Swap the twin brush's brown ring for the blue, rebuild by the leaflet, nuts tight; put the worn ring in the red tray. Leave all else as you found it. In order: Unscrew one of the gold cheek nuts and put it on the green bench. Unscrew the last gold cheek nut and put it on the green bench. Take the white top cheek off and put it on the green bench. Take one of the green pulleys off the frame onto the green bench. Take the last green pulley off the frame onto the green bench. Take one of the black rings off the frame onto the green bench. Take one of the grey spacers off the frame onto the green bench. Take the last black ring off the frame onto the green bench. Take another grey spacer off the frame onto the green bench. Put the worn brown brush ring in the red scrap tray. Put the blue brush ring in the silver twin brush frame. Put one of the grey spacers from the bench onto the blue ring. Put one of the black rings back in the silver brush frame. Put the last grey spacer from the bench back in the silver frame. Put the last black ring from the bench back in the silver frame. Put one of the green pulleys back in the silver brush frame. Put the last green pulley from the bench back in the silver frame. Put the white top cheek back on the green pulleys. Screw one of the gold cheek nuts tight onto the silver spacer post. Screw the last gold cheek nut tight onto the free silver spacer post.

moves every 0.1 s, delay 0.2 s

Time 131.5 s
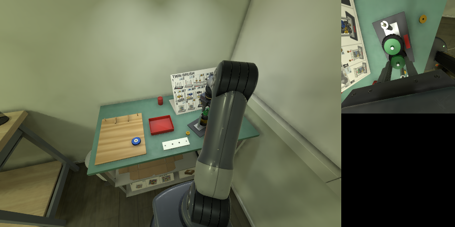C546 R558647394500600499557499418037e540546323 E484546

R498475495
R494479488
R487485477
R481493465
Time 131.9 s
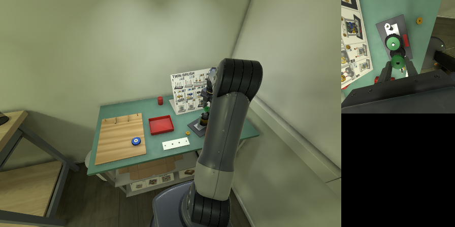C546 R556636392500600500557500418037e539542318 E484546

R476497454500501501500
R474500450
R476508454500500500500
R480518463
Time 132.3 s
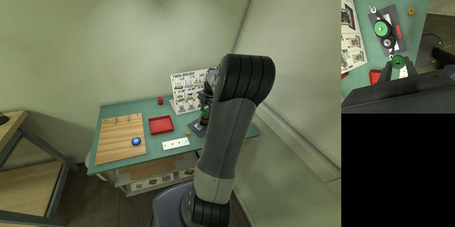C546 R548634376500600500557500418037e533533302 E484546

R487534476
R494548488
R498555496
R500553499
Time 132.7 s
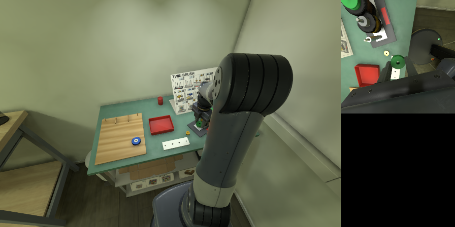C546 R541645362500600500558500418037e533532301 E484546

R501547499
R501540499
R500533500
R500527500
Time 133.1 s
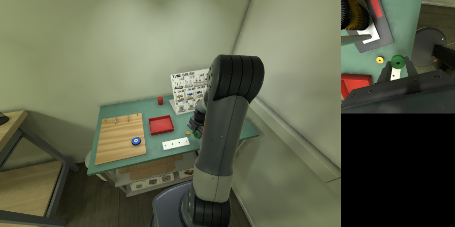C546 R540669362500600500557500418037e534541318 E484546

R500519499
R500511499
R500504499
R500501499
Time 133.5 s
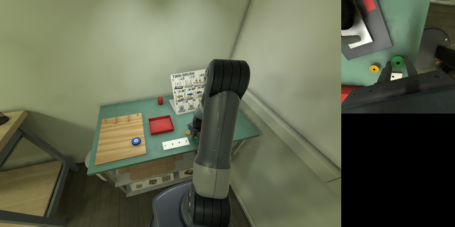C546 R540679362500600500557500418037e535546325 E484546

hold
hold
R500500500500500500515
hold
hold
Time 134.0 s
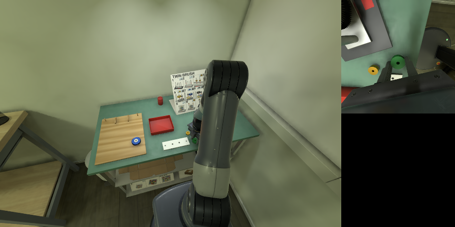C546 R540680362500600500557500418037e535546325 E484546

hold
hold
hold
R501494499
R501486499
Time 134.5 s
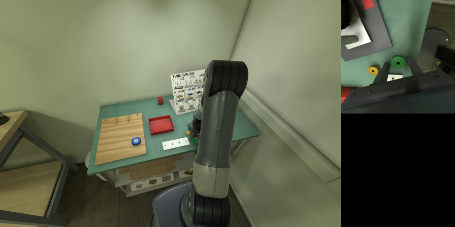C546 R540680362500600500557500418052e534546325 E484546

R500473499
R500462500
R500451500
R500445500500500500504
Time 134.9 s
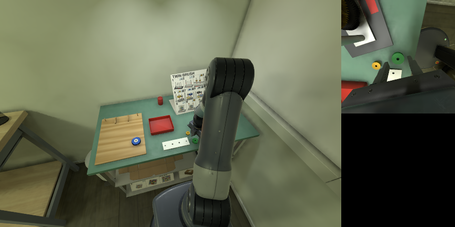C546 R540669362500600500557500418052e533540316 E484546

R501442501
R502445502
R508454510
R514465521
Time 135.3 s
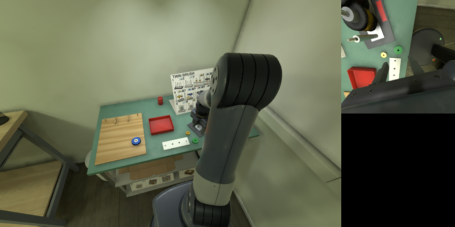C546 R541643362500600501558500418056e533531297 E484546

R523480534
R530493543
R534498548
R532500547
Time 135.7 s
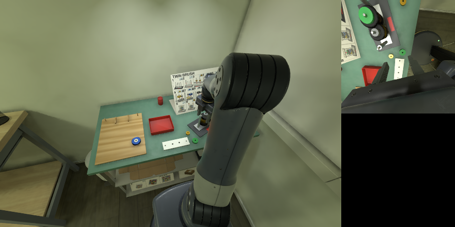C546 R551633375500600500558500418056e536533304 E484546

R530501543
R525502537
R519506528
R513510519
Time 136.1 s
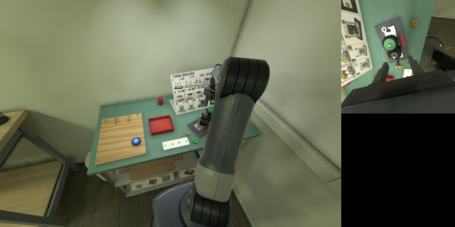C546 R563634395500600500557500418056e541544320 E484546

R507510509
R503508502
R501504500
R500501499
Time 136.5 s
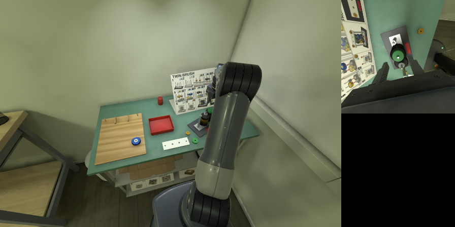C546 R566639400500600500557500418056e544548326 E484546

hold
hold
hold
R500505499
R500511499
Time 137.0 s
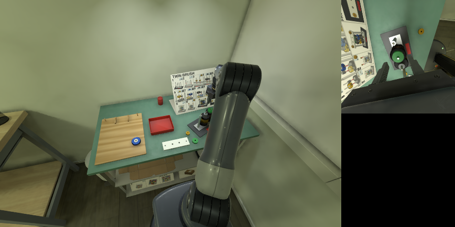C546 R567639400500600500557500418056e544548326 E484546

R500517499
R500520499
R500516499
R500510499
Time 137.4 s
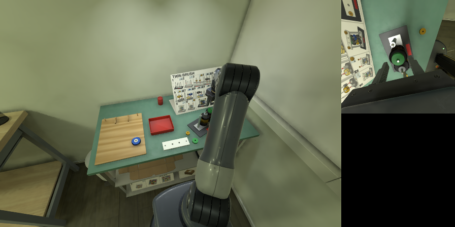C546 R567646400500600500557500418056e545550328 E484546

hold
hold
R500499500500500500475
hold
